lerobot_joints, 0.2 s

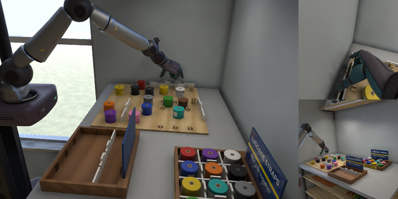R joints -10 47 18 75 -14 13 44, 703 306 71, 5 52 -85, 100 -9 1, 68, tips 15 -10 124, 16 104 124, 6 44 74, -10 40 66, -21 39 59. Torso joints 598. Base. Camera 576 -857 455, 1 91 -41, 100 0 2
{"j1.pos": -10.0, "j2.pos": 46.8, "j3.pos": 17.5, "j4.pos": 74.9, "j5.pos": -13.6, "j6.pos": 12.8, "j7.pos": 44.3, "grip.pos": 71, "thumb_x.pos": 15.3, "thumb_y.pos": -9.8, "thumb_z.pos": 123.8, "index_x.pos": 15.6, "index_y.pos": 103.8, "index_z.pos": 124.4, "middle_x.pos": 6.2, "middle_y.pos": 43.6, "middle_z.pos": 74.4, "ring_x.pos": -9.6, "ring_y.pos": 40.1, "ring_z.pos": 65.7, "little_x.pos": -21.3, "little_y.pos": 38.6, "little_z.pos": 59.4, "t1.pos": 597.6, "forward.pos": 0.0, "left.pos": 0.0, "turn_left.pos": 0.0}

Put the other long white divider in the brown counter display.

{"j1.pos": -10.4, "j2.pos": 48.2, "j3.pos": 16.7, "j4.pos": 75.2, "j5.pos": -13.7, "j6.pos": 11.0, "j7.pos": 44.5, "grip.pos": 71, "thumb_x.pos": 15.3, "thumb_y.pos": -9.8, "thumb_z.pos": 124.1, "index_x.pos": 15.7, "index_y.pos": 103.7, "index_z.pos": 124.7, "middle_x.pos": 5.9, "middle_y.pos": 44.0, "middle_z.pos": 73.9, "ring_x.pos": -9.6, "ring_y.pos": 40.1, "ring_z.pos": 65.8, "little_x.pos": -21.0, "little_y.pos": 38.6, "little_z.pos": 59.5, "t1.pos": 597.6, "forward.pos": 0.0, "left.pos": 0.0, "turn_left.pos": 0.0}
